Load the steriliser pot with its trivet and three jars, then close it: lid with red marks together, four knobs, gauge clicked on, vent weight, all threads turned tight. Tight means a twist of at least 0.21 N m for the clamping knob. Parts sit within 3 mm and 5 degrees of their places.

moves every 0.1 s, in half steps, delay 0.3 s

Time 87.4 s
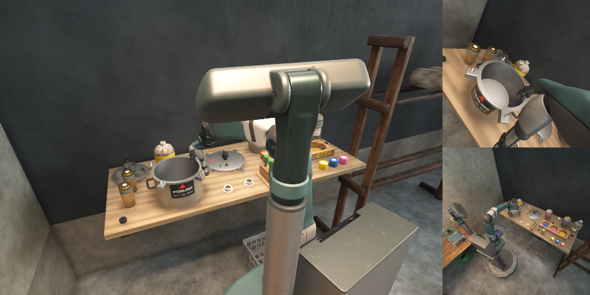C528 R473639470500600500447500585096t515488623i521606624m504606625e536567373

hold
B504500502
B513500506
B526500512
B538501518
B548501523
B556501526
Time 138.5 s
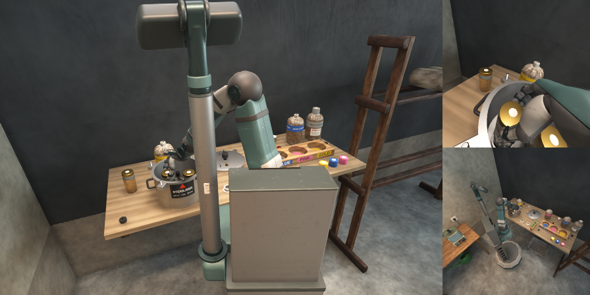C528 R435657483459590486468500595048t516512624i524575625m506575625e516549422

R501510498
R500508500
R499508502
R499508502
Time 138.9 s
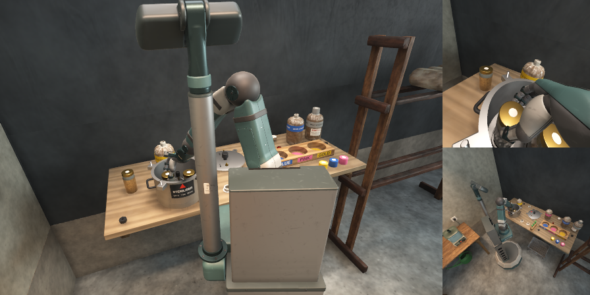C528 R435659483459590486468500595048t516512624i524575625m506575625e514549423

R500508500
R500508500
R500508500
R502508501
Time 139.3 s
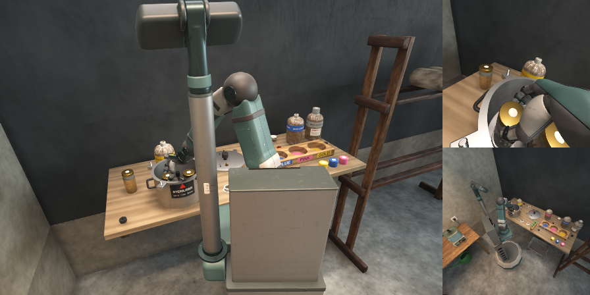C528 R435661484459590486468500595048t516512624i524575625m506575625e513550424

R502506501
R501506498
R500498500
hold
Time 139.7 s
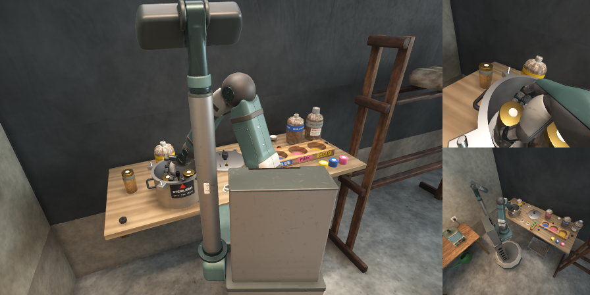C528 R435663484459590486468500595048t516512624i524575625m506575625e512551426

hold
hold
hold
hold
R500500500t500513499i499493499m500494498
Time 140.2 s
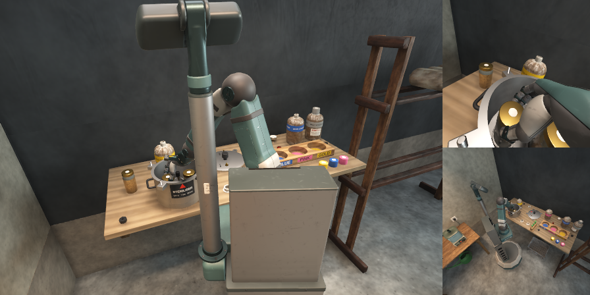C528 R435663484459590486468500595048t516512624i524575625m506575625e512551426

Rt500502500i500499500m500499500
Rt500498500i500502500m500502500
Rt500497500i500504500m500504500
Rt500493500i500510500m500510500
Rt500493500i500511500m500512500
Rt499498500i500507500m500507500
Rt499502500
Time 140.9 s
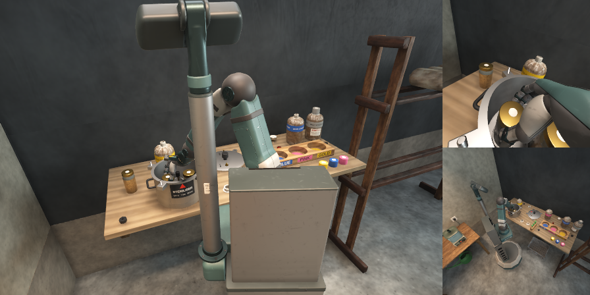C528 R435663484459590486468500595055t516509624i524578626m506579626e512551426

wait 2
R501498498
hold
R500498500
hold
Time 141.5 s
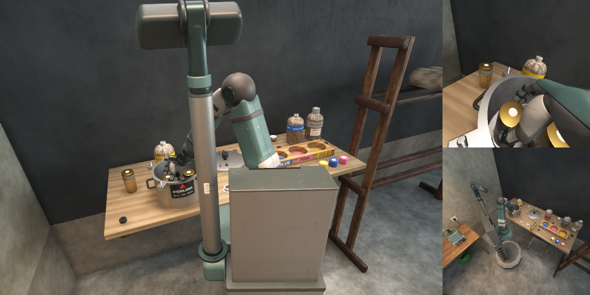C528 R435663484459590486468500595066t515506624i524587626m506588626e512551426

hold
hold
R500488500t500495500i499505500m500505500
R500476500
R500458500
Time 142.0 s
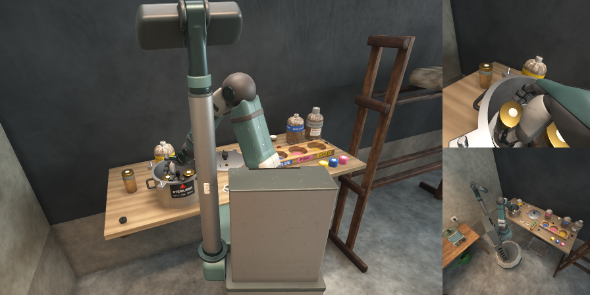C528 R435662484459590486468500595066t515506624i524587626m506588626e512551425

R496442499502498499500
R483426495508486494500
R467418491515474490500
R453422489521464485500
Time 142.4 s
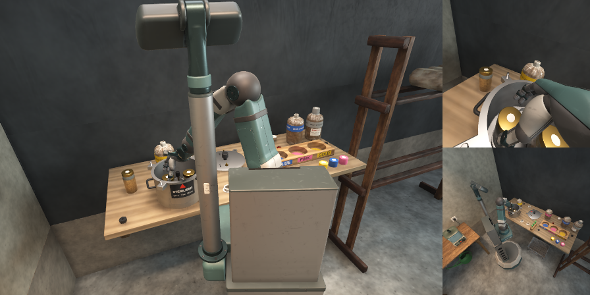C528 R435656484459590486468500595075t515502625i523592626m506592626e515549423

R444430486526456482500
R440440485528454483500
R440448483528456483500
R440456483530456483500
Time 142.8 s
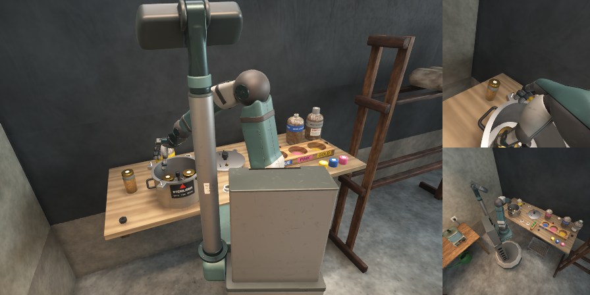C528 R427639482470595491448492585075t515502624i523592626m506592626e520547417

R439464487530456483500
R440482491532456484500
R438500497532456484500
R437520503533458485500
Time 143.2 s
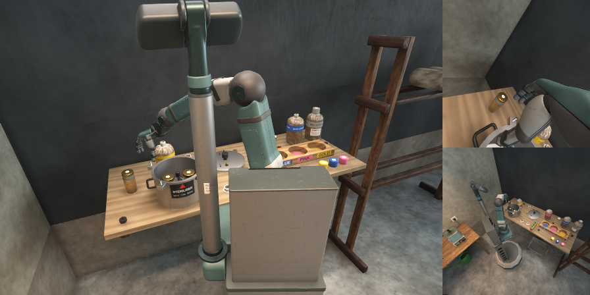C528 R415629480484599505421485560075t515502624i523592626m506592626e517548417

R435536511533460485500
R433548516535460485500
R432558520535460485500
R433564525535462485500
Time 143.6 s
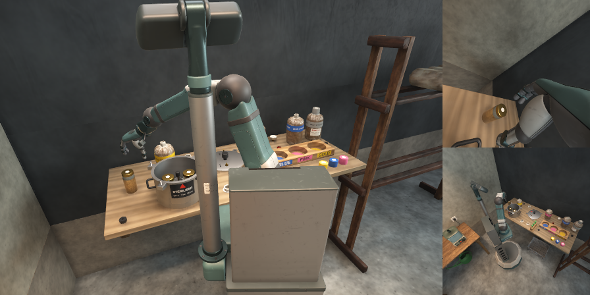C528 R402630481492596525405485528075t515502624i523592626m506592626e508551421

R436568528533464487500
R450566529527474491500
R465558528518484495500
R481540522509492496500
